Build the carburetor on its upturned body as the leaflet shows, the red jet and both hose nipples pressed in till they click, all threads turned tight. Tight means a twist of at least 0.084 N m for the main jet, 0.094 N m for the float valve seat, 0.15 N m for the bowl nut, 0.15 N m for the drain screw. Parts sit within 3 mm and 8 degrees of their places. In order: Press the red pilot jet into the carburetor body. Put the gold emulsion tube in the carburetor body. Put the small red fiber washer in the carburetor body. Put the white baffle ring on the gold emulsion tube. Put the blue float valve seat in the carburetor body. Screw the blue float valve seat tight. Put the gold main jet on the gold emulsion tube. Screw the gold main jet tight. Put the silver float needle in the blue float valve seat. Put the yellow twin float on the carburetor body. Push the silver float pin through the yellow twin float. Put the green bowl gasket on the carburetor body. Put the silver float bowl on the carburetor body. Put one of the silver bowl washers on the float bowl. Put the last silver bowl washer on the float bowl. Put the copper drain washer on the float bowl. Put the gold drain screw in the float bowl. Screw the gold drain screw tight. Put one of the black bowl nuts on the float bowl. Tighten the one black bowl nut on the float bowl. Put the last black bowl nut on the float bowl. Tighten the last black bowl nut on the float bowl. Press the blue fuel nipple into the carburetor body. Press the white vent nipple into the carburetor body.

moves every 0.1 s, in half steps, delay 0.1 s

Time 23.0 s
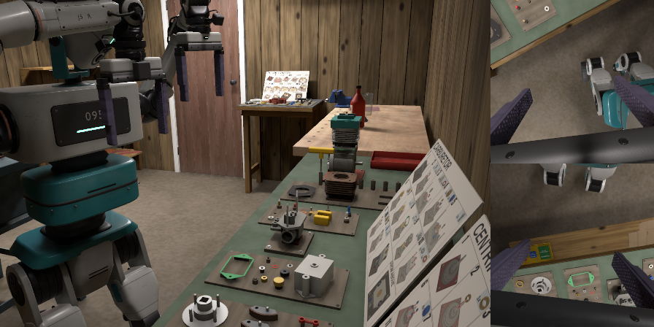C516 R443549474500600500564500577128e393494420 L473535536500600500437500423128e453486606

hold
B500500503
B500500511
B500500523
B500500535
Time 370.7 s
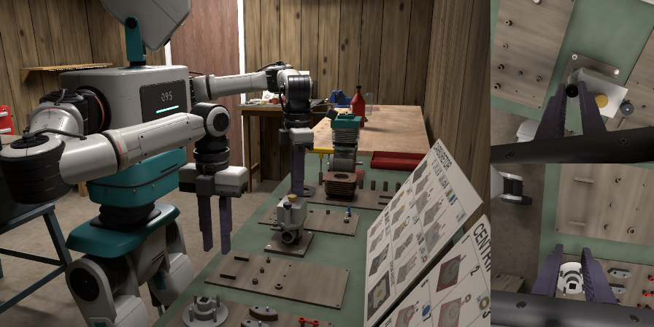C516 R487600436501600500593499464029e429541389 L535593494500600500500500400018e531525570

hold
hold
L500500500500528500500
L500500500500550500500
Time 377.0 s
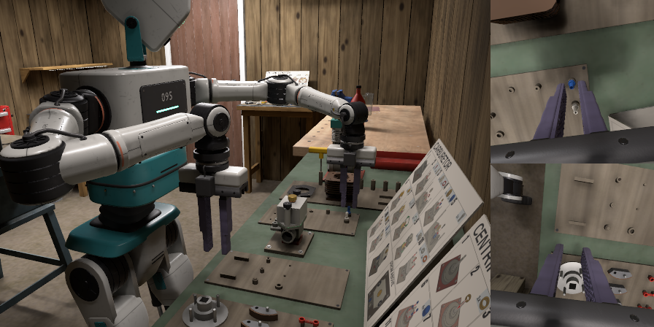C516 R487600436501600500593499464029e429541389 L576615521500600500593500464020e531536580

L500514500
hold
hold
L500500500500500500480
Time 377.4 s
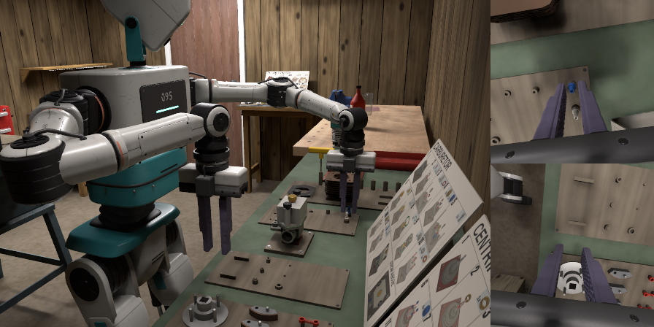C516 R487600436501600500593499464029e429541389 L576618521500600500593500464020e531537580

hold
hold
hold
hold
hold
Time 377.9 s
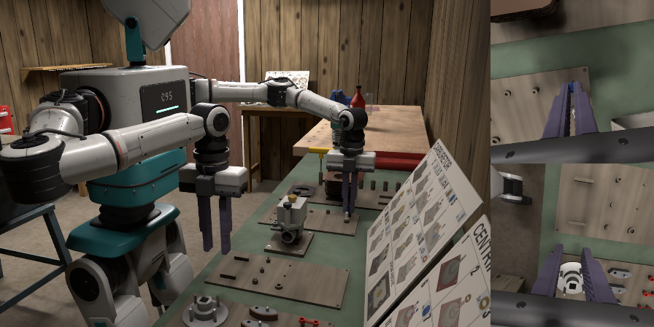C516 R487600436501600500593499464029e429541389 L576618521500600500593500464007e531537580

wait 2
L500492500
L500482500
L500472500
L500464500
L500444500
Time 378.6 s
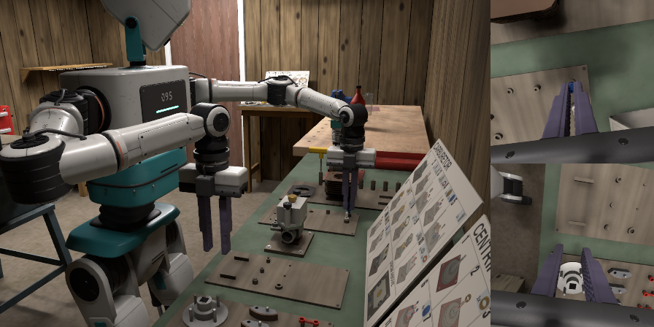C516 R487600436501600500593499464029e429541389 L576613521500600500593500464007e531535580

L499422499500502500500
L490408496501508501500
L478406491501516501500
L460414479500534500500
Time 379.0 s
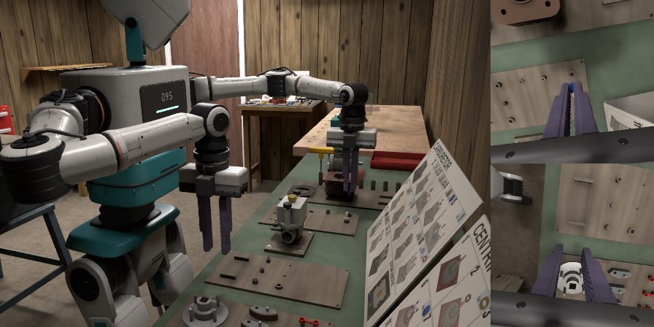C516 R487600436500600500593499464029e429541389 L575596520500600500592500460007e531526581

L440430471500550500500
L425452463501562501500e496470496
L414474457501570501500
L408490455501574501500
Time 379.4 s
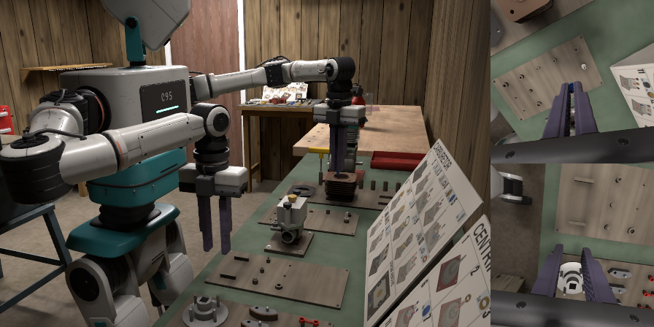C516 R487600436500600500593500464029e429541389 L561582513501600500569500427007e530520581

L408498455500576503500
L409500453500576503500
L409500453499574501500
L407502453500574500500
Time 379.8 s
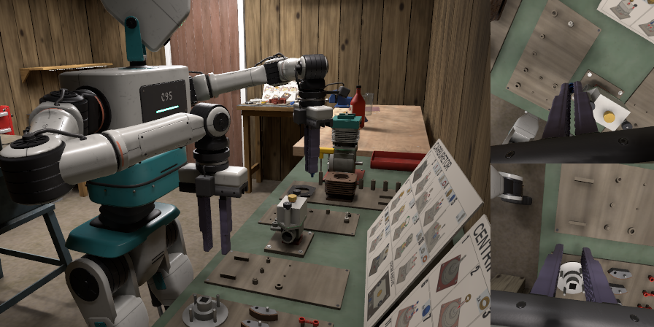C516 R487600436500600500593500464029e429541389 L541581502500600500518500402007e530520576

L411506455501572501500
L430528464501560501500
L450556475499542501500
L474578487499522501500e504532493
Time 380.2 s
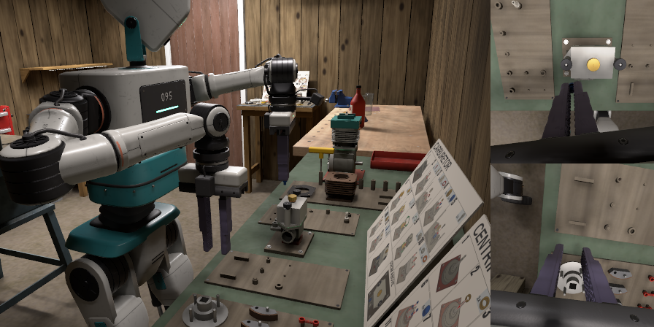C516 R487600436501600500593499464029e429541389 L524586494501600501470501405007e530523568

L493584496
L500570500
L500548500
L500524500
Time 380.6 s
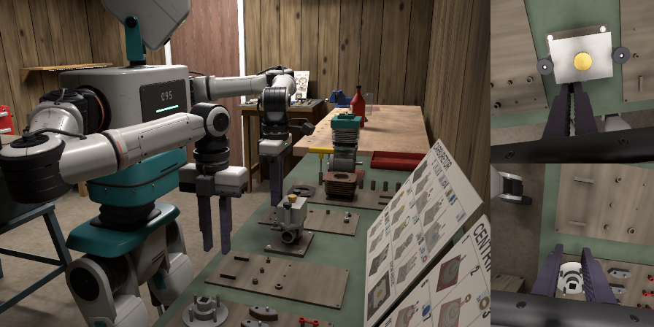C516 R487601436501600500593499464029e429541389 L522602493500600500464500407007e531530567

hold
hold
hold
L501506501
L501512501
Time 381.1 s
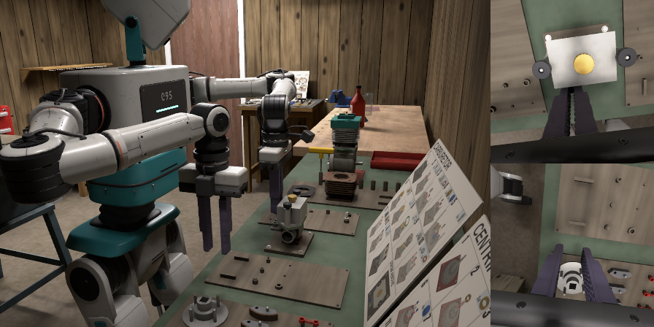C516 R487600436501600500593499464029e429541389 L522604493500600500464500407007e531531567

L500514500
L500510500
L500506500
hold
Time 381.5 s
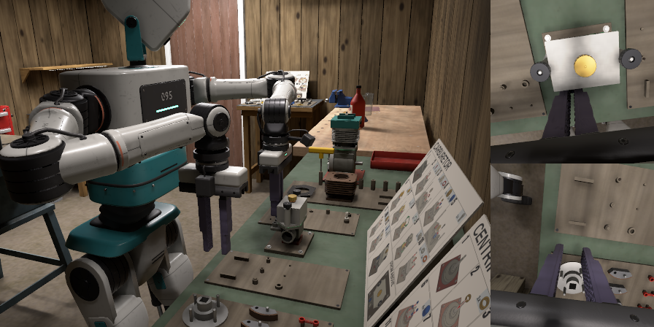C516 R487600436501600500593499464029e429541389 L522606493500600500464500407007e531532567

hold
hold
L500504500
L500510500
L500514500
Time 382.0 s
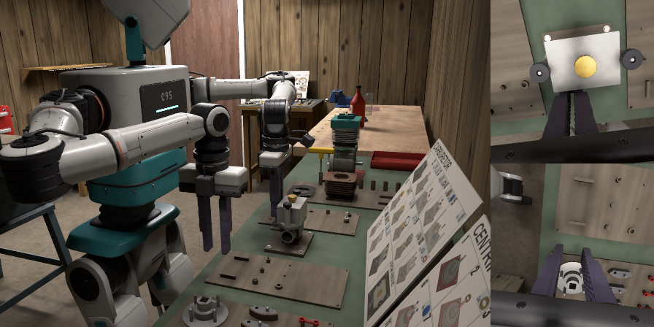C516 R487600436501600500593499464029e429541389 L522607493500600500464500407007e531532567

L500516500
L500520500
L500526500
hold
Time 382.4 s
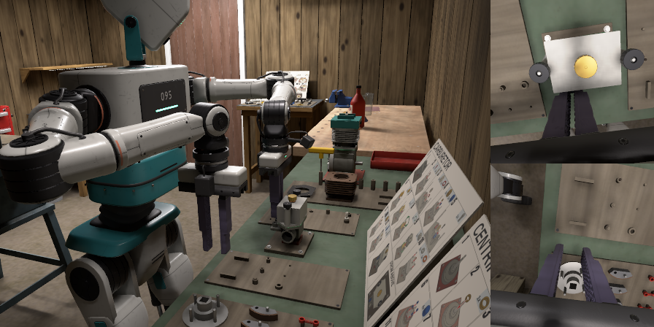C516 R487600437501600500593499464029e429541389 L522607493501600500464500407007e531532567

hold
L500516500
L500508500
L500502500
L500496500
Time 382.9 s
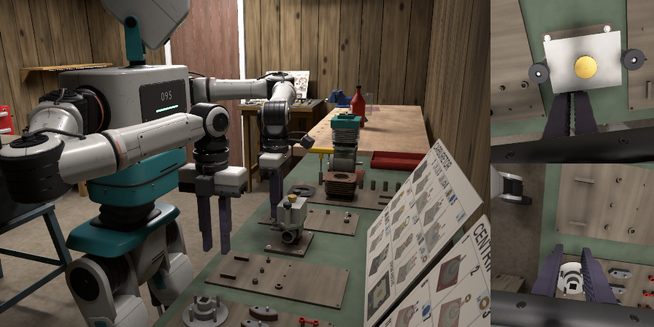C516 R487601436500600500593499464029e429541389 L522607493500600500464500407007e531532567

L500494500
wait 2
L500496500
L500500500500500500510
L500500500500500500506
hold
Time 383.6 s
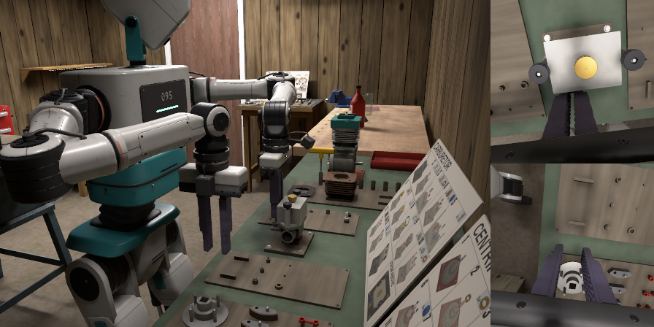C516 R487600436501600500593499464029e429541389 L522607493500600500464500407007e531532567

hold
hold
hold
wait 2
L500478500
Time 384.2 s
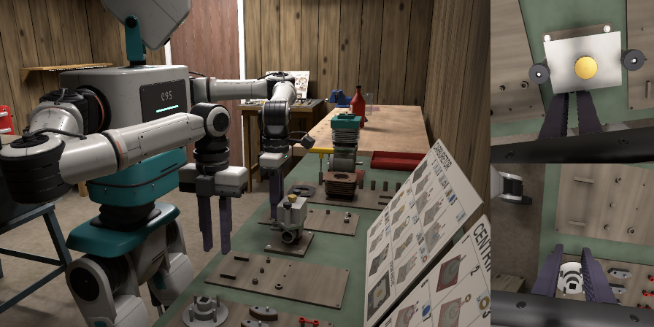C516 R487600436501600500593499464029e429541389 L522607493500600500464500407013e531532567

L500452500
L500426500
L504414501500496500500
L529424510500474500500
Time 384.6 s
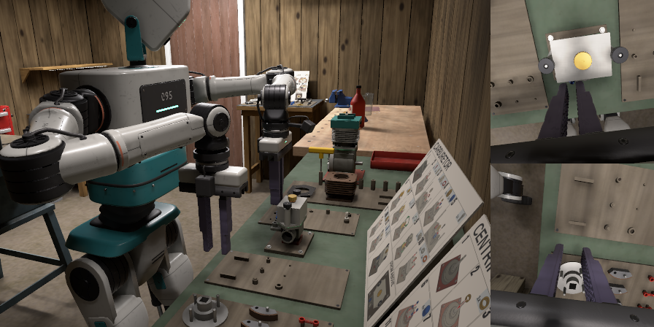C516 R487600436500600500593499464029e429541389 L522593493500600500465500406013e531525568

L559446519500448500500
L581472527500428500500
L593492533501416501500
L600500534500412500500e499492521
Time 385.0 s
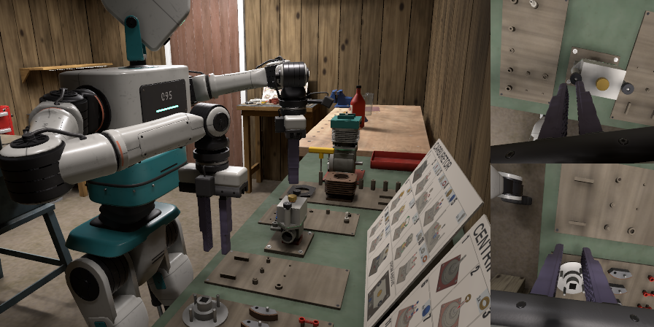C516 R487600436501600500593499464029e429541389 L538585498500600500515500401013e531522573

L600502534500412500503
L599504532499412499500
L599512532501412499500
L594528531501416499500
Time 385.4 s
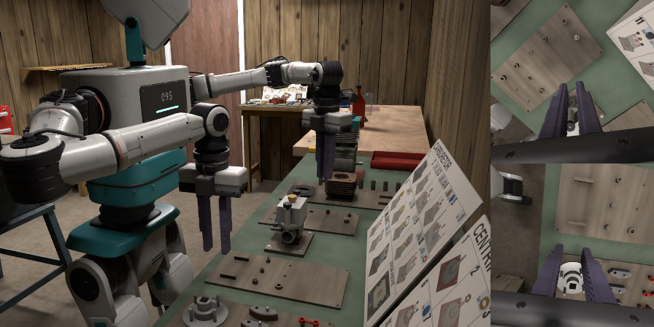C516 R487600436501600500593499464029e429541389 L560586506499600500573501432013e531522575

L581546527500426497504
L553570517500454497500
L523586508500480497500
L506574500
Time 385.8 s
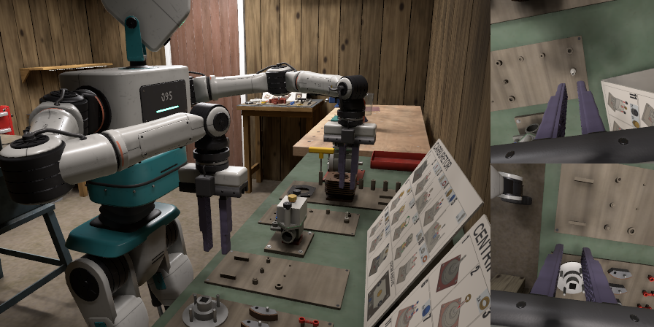C516 R487600436501600500593499464029e429541389 L572600510499600500593501464017e531529573

L501550499
L499526499
hold
L500500500
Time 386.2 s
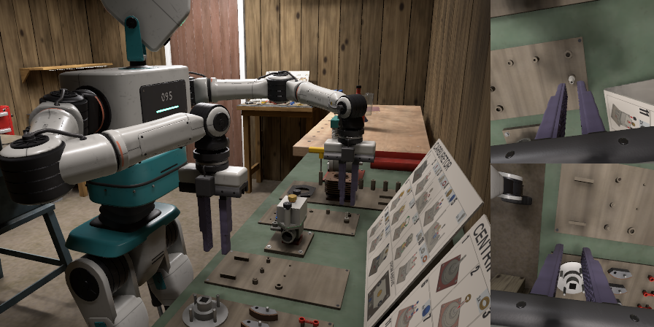C516 R487600436501600500593499464029e429541389 L572607510500600500593500464017e531532573

hold
L500502500
L500516500
L500532500
L500536500
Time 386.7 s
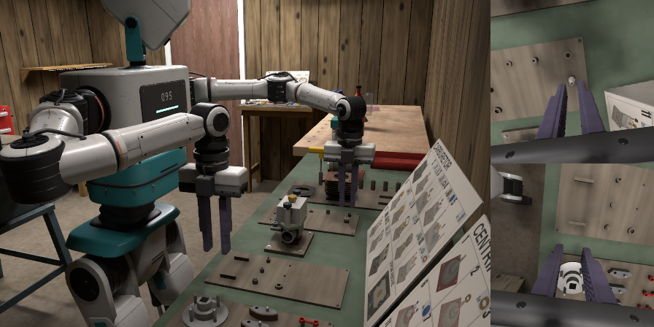C516 R487600436501600500593499464029e429541389 L572611510500600500593500464017e531534573

L500532500
L500526500
L500522500
L500514500
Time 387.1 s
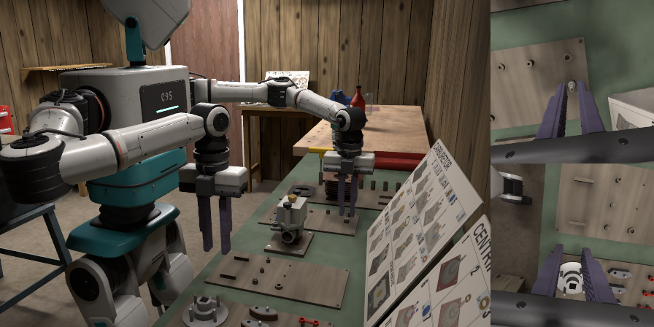C516 R487600436501600500593499464029e429541389 L572617510500600500593500464017e531537572

hold
hold
L500500500500500500483
hold
hold
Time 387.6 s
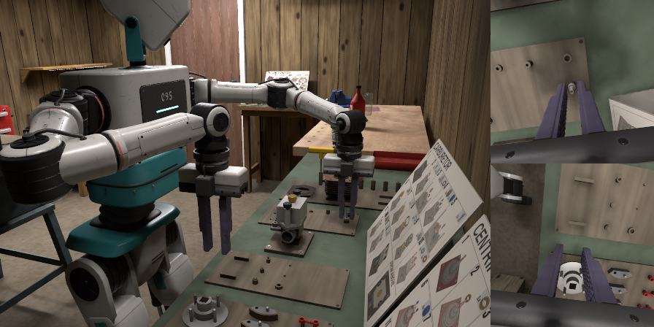C516 R487600436501600500593499464029e429541389 L572618510500600500593500464017e531537572

hold
hold
hold
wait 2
L499492499
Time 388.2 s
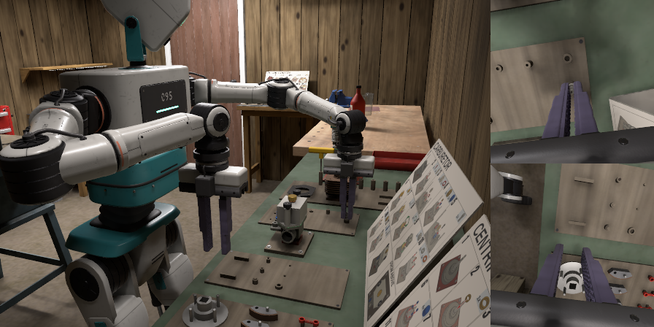C516 R487600436501600500593499464029e429541389 L572618510500600500593500464007e531537572

L500482500
L500470500
L500456500
L500434500
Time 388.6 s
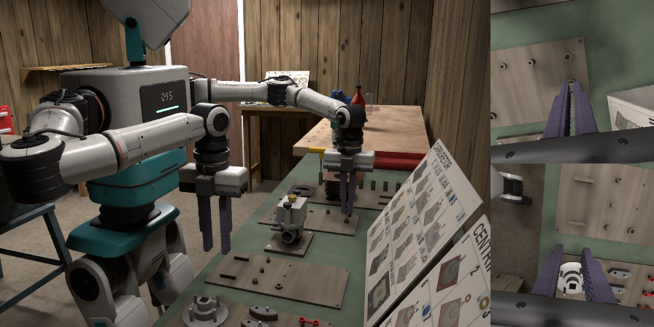C516 R487600436500600500593499464029e429541389 L572611510501600500593499464007e531534573

L497412497501502501500
L484402493501512501500
L468402487500526500500
L446418479500546500500e496452502
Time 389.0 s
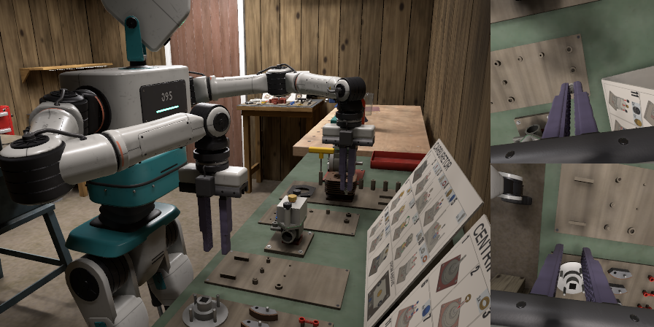C516 R487601436500600500593500464029e429541389 L569591508501600500589499455007e531525574

L427438470501564501500e496466496
L413464462501576501500e497480492
L404482456500582503500
L400494458500586503500
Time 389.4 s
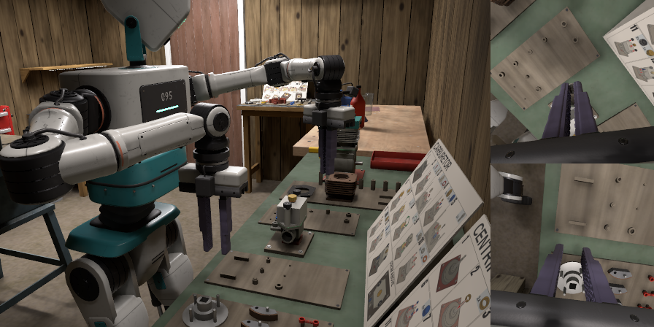C516 R487600436500600500593499464029e429541389 L550582500501600500552500415007e530519573

L400500458501586501500
L400502458501586501500
L403504458500584503500
L417524463499572501500
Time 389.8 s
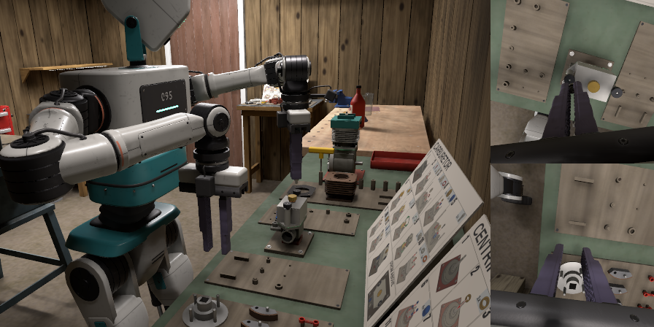C516 R487600436500600500593500464029e429541389 L529582491500600500490500401007e530520566

L434548471499556501500
L463574484500530500500
L489588495500510500500
L500576500
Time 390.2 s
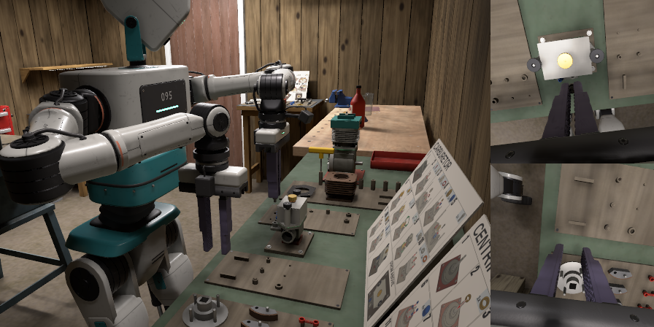C516 R487600436501600500593499464029e429541389 L520596487500600501464501407007e530527561

L501552501
L500526500
hold
hold
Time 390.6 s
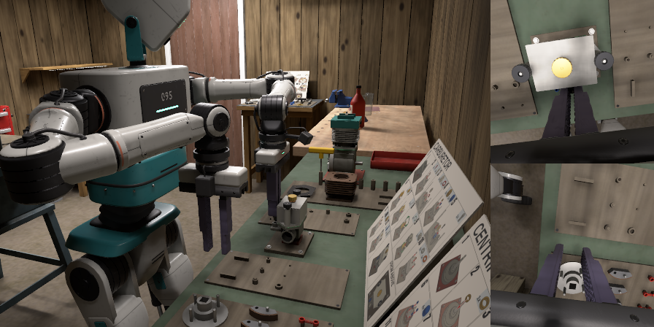C516 R487600436501600500593499464029e429541389 L520603487500600500464500407007e530531561

hold
L503506500
L503512500
L500514500
L500512500
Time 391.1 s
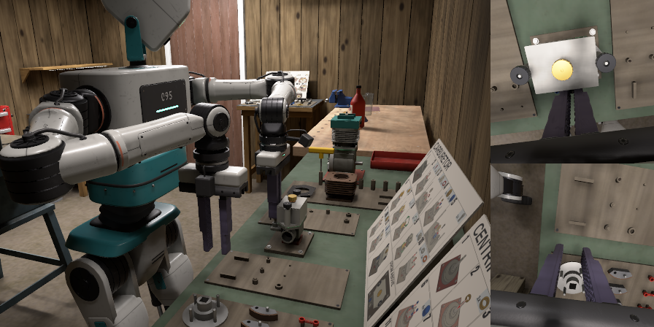C516 R487600436501600500593499464029e429541389 L520605487500600500464500407007e530532561

hold
hold
hold
L500506500
L500510500
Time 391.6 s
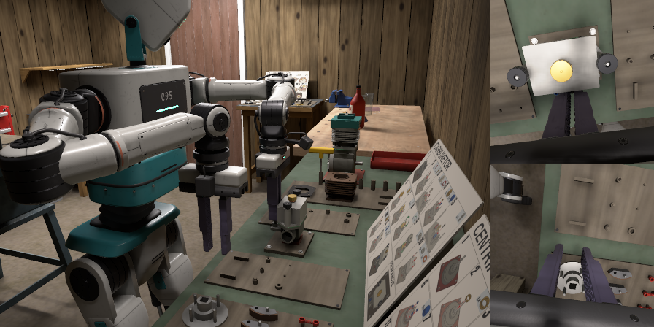C516 R487600436501600500593499464029e429541389 L520606487500600500464500407007e530533561

L500512500
L500516500e501502501
L500520500e500502500
L500526500
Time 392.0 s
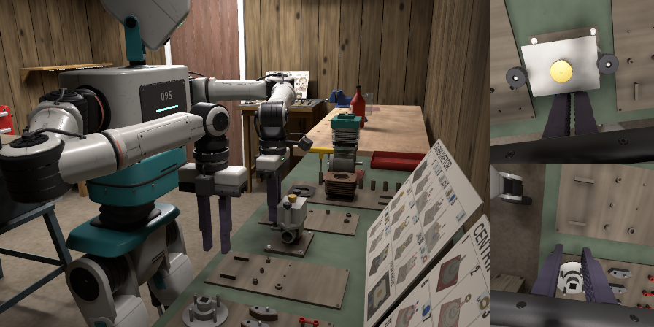C516 R487600437501600500593499464029e429541389 L520607487501600500464500407007e530532561

hold
hold
L500516500
L500508500
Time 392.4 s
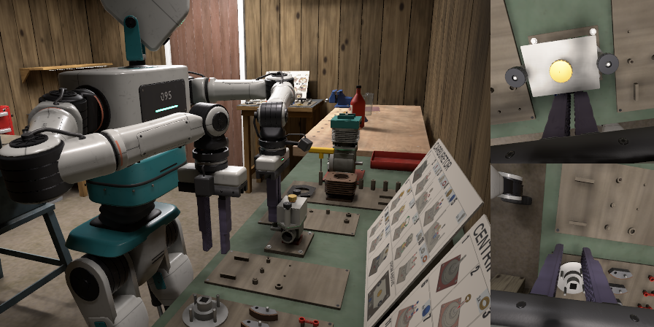C516 R487600437501600500593499464029e429541389 L520607487501600500464500407007e530532561

L500502500
L500496500
L500494500
hold
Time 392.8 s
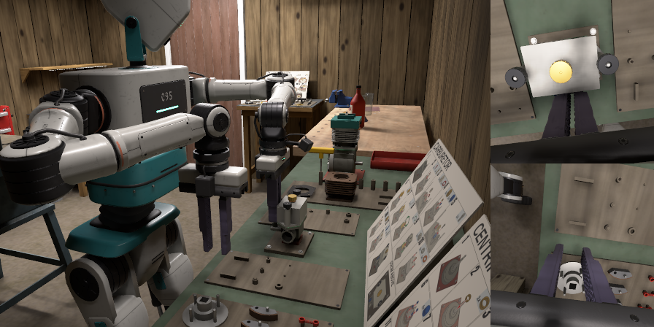C516 R487600436500600500593500464029e429541389 L520607487500600500464500407007e530532561

hold
L500496500
L500498500500500500510
L500500500500500500506
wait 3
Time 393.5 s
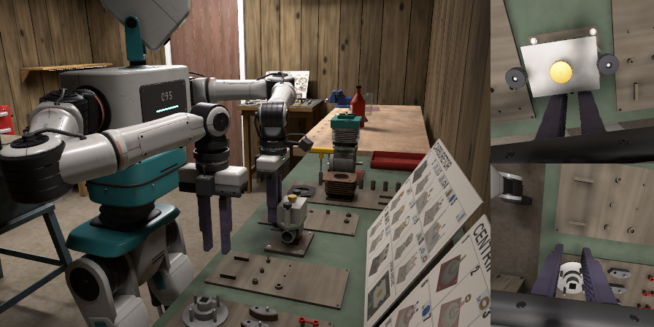C516 R487600436501600500593499464029e429541389 L520607487500600500464500407017e530532561

hold
L500500500
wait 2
L500478500
L500450500
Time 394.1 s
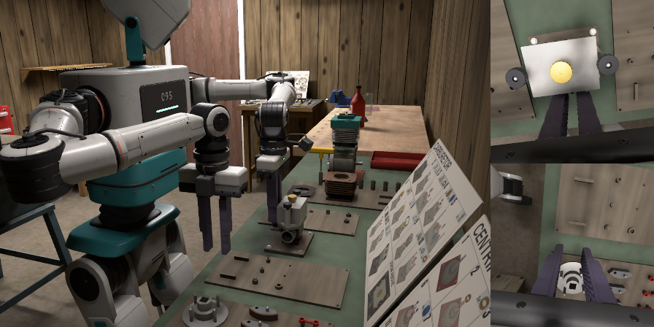C516 R487601436500600500593500464029e429541389 L520605487500600500464500407013e530531561

L501422501
L502410507500496500500
L505424535500474500500
L512452569501448501500
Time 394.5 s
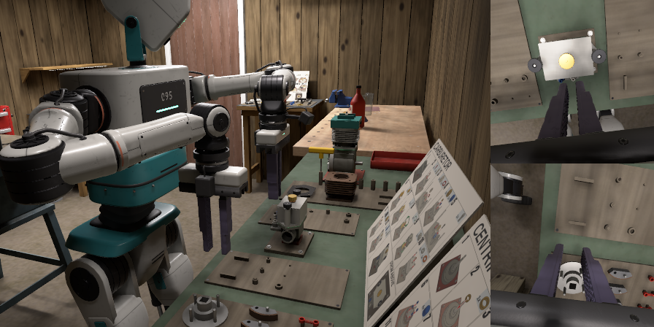C516 R487601436501600500593499464029e429541389 L520588490501600500471500404013e530523565

L517478593501432501500
L520494604500424500503
L519500608500420500500e489494611
L519502608501420501506e481496611
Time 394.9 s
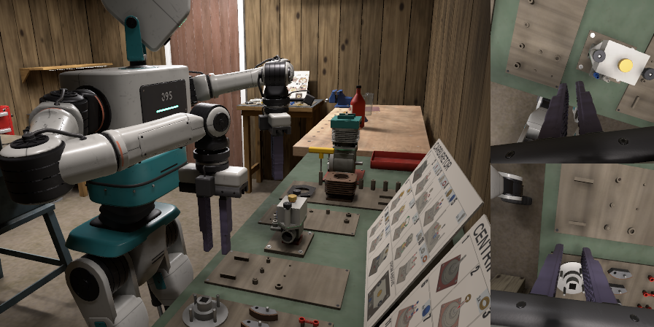C516 R487600436501600500593499464029e429541389 L524585512501600499526499404013e529521587

L519500608501420501500e472500608
L519502608501420501503
L520506607501422501500
L519516603501426501504
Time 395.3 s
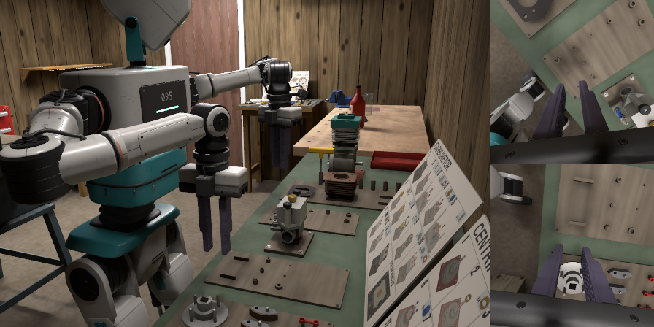C516 R487600436501600500593500464029e429541389 L528586535500600499576499436022e521523611

L515540580501440501500
L509564555501460501504
L505564527503480500500
L502550507
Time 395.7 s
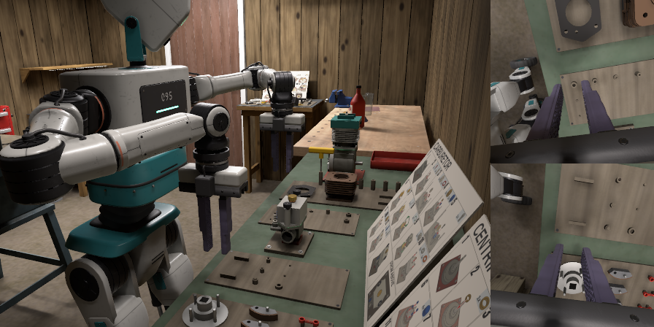C516 R487600436501600500593499464029e429541389 L530597548500600500593500464030e515528622

L500526500
L500508500
hold
hold
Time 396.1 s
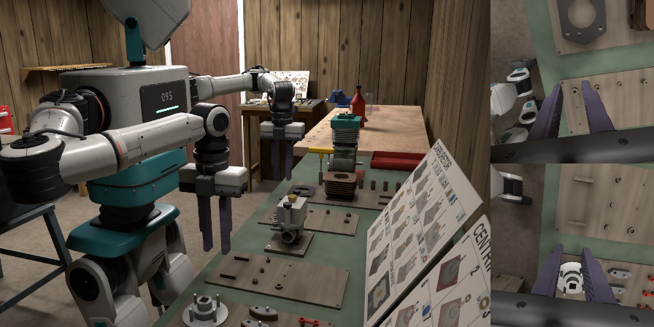C516 R487600436501600500593499464029e429541389 L530600548500600500593500464030e515530622

hold
hold
hold
hold
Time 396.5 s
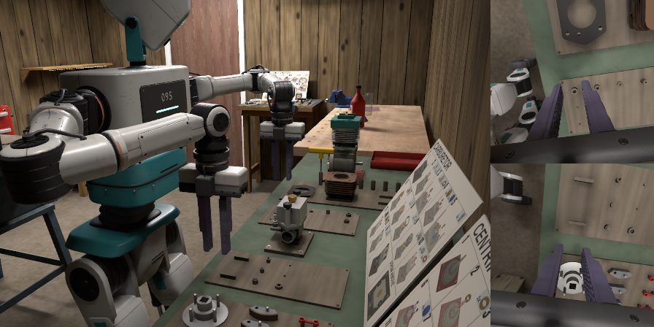C516 R487600436501600500593499464029e429541389 L530600548500600500593500464030e515530622

hold
hold
hold
hold
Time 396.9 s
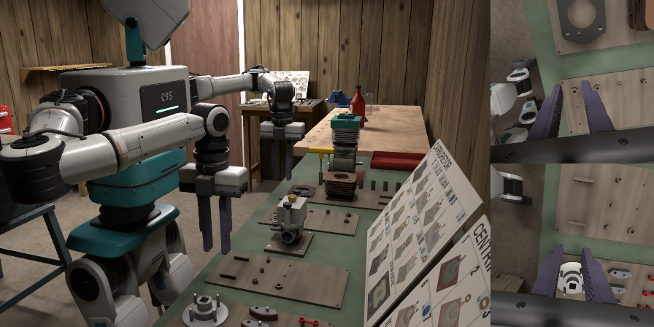C516 R487600436501600500593499464029e429541389 L530600548500600500593500464030e515530622

done
